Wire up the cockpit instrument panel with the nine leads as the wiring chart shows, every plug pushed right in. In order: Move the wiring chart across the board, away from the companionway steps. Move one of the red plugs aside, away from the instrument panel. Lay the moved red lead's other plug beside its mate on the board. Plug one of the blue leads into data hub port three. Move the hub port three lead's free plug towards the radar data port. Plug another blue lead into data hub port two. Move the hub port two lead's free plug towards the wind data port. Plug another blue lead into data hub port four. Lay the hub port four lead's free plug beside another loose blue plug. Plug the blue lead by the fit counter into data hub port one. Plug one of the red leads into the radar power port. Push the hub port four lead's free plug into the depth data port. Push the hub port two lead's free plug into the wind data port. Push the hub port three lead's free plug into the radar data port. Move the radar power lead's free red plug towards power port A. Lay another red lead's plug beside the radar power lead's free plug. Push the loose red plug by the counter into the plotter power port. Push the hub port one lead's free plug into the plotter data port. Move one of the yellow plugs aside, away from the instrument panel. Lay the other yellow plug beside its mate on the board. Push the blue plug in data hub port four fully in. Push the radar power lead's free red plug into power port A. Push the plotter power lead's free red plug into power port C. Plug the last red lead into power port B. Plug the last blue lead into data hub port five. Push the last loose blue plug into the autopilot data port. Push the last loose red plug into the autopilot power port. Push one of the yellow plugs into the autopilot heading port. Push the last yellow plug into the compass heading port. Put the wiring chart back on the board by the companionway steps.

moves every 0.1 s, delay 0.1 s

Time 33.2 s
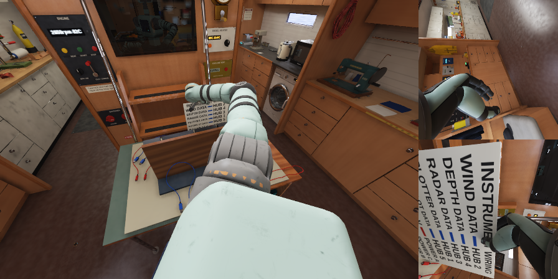C545 R499613444566571526464500593000t514541602i518550605m503552604e530558361 L381650178458574447578500438022t512478604i518443605m503443605e477624146 E428545

R503469489
R503466490
R503463492
R502457494i498475487
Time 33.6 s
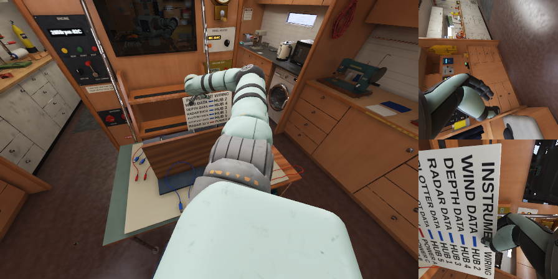C545 R501600439566571526464500593000t514541602i518550605m503552604e533545360 L381650178458574447578500438022t512478604i518443605m504443605e477624146 E428545

R500453496
R499450497
R499448498
R499448498
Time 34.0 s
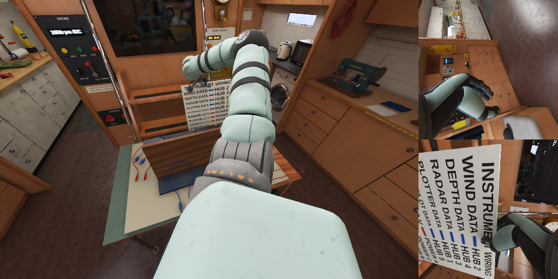C545 R501581438566571526464500593000t514541602i518550605m503552603e528523355 L381650178458574447578500438022t512478604i518443605m504443605e477624146 E428545

R500449498
R501449498
R501449498
R501449498
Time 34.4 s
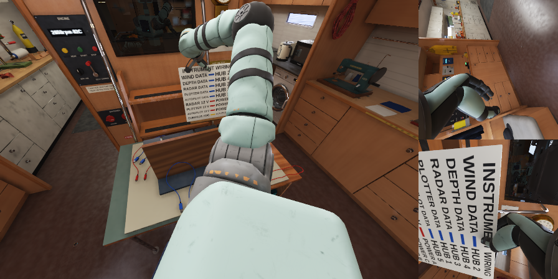C545 R501559438566571525464500593000t514541602i518550605m503552604e525511349 L381650178458574447578500438022t512478604i518443605m503443605e477624146 E428545

R500450498
R500453497t503527482i499475486
R500457497
R500466498
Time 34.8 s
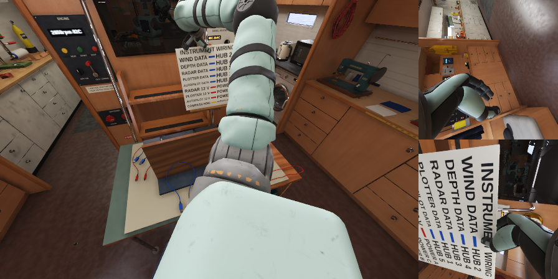C545 R501539438566571525464500593000t514541602i517550605m503552603e525507346 L381650178458574447578500438022t512478604i518443605m503443605e477624146 E428545

R500477498
R500488498
hold
hold
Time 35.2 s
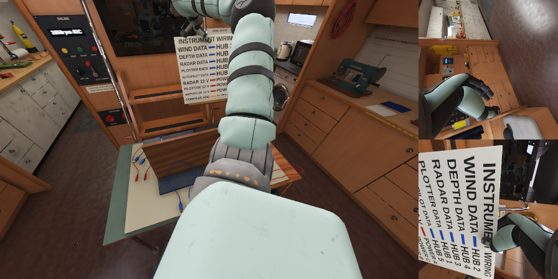C545 R501532438566571525464500593000t513541602i517550605m503552603e523506346 L381650178458574447578500438022t512478604i518443605m504443605e477624146 E428545

hold
hold
hold
hold
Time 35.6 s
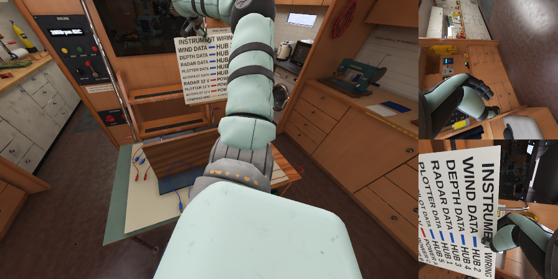C545 R501532438566571525464500593000t513541602i517550605m503552603e523506346 L381650178458574447578500438022t512478604i518443605m503443605e477624146 E428545

R501497497
hold
hold
Rt503526483
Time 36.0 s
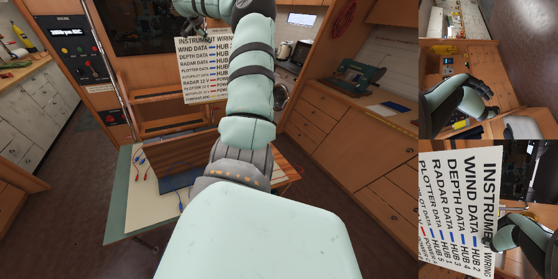C545 R501532438566571525464500593000t513541602i517550605m503552603e523506346 L381650178458574447578500438022t512478604i518443605m504443605e477624146 E428545

B501502495
B503504486
B505507476
B506510467
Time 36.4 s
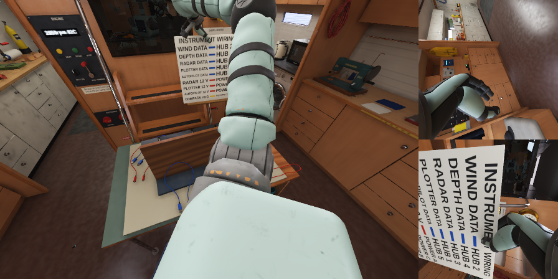C545 R501532438566571525464500593000t513540602i517550605m503551603e522506346 L381650177458574447578500438022t512478604i518443605m504443605e478624145 E428545

B508513458
B510516449
B512518441
R499498497 B513519435
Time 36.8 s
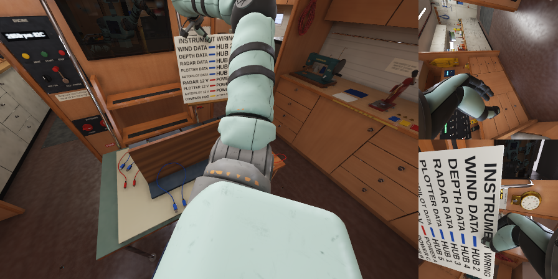C545 R501532438566571525464500593000t513540602i517550605m503551603e521506347 L381650177458574447578500438022t512478604i518443605m503443605e480624146 E428545

B514521430
R499498499 B515522426
B516523423
B516523421
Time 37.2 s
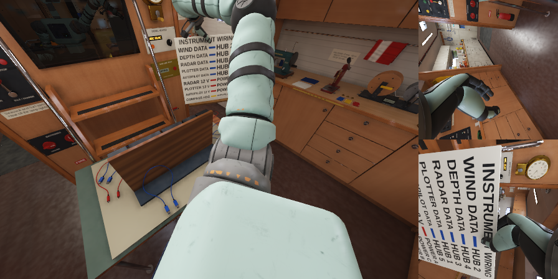C545 R501532438566571525464500593000t513540602i517550605m503551603e523506346 L381650178458574447578500438022t512478604i518443605m504443605e477624146 E428545

B516523422
B516523423
B515523425
Rt502526483i500474485m501494497 B514521428
